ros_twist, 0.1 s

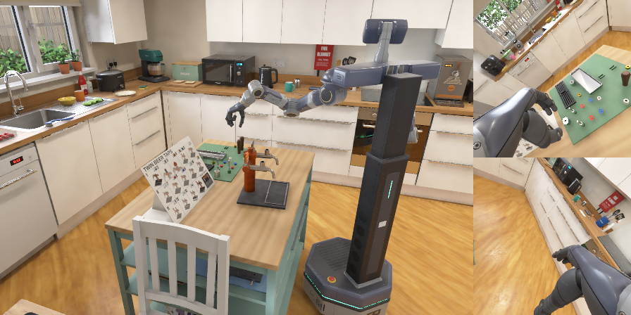R 330 -404 256, 0 0 -100, 100 0 0, 96, tips 15 -12 123, 21 106 124, 4 106 125, -13 107 122, -28 104 102. L 363 604 311, 1 0 -100, -68 -73 0, 33, tips 15 -23 124, 24 -71 126, 7 -70 126, -10 -40 66, -22 -39 59. Base. Camera -1194 1184 877, 85 -32 -42, -35 -94 0

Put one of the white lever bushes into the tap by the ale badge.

right_twist: {linear: {x: 0.002, y: -0.003, z: -0.002}, angular: {x: 0.00, y: 0.00, z: 0.00}}
right_gripper: {position: 0.096}
right_thumb: {thumb_x: 0.000, thumb_y: 0.000, thumb_z: 0.000}
right_index: {index_x: 0.000, index_y: 0.000, index_z: 0.000}
right_middle: {middle_x: 0.000, middle_y: 0.000, middle_z: 0.000}
right_ring: {ring_x: 0.000, ring_y: 0.000, ring_z: 0.000}
right_little: {little_x: 0.000, little_y: 0.000, little_z: 0.000}
left_twist: {linear: {x: 0.129, y: -0.093, z: -0.169}, angular: {x: -0.01, y: 0.00, z: 0.58}}
left_gripper: {position: 0.033}
left_thumb: {thumb_x: 0.000, thumb_y: 0.000, thumb_z: 0.000}
left_index: {index_x: 0.000, index_y: 0.000, index_z: 0.000}
left_middle: {middle_x: 0.000, middle_y: 0.000, middle_z: 0.000}
left_ring: {ring_x: 0.000, ring_y: 0.000, ring_z: 0.000}
left_little: {little_x: 0.000, little_y: 0.000, little_z: 0.000}
cmd_vel: {linear: {x: 0.000, y: 0.000}, angular: {z: 0.00}}
